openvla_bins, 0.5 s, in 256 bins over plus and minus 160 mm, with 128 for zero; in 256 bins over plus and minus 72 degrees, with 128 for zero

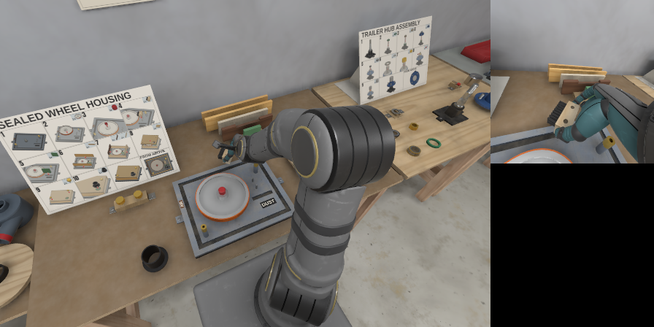R -55 -34 769, -49 45 75, 25 -75 61, 30, tips 13 10 105, 12 69 105, 5 38 53. Base. Camera 1484, 0 -63 -78

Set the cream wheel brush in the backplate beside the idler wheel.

160 143 106 128 113 111 49 128 128 128 128 128 128 128 128 128 128 128 128
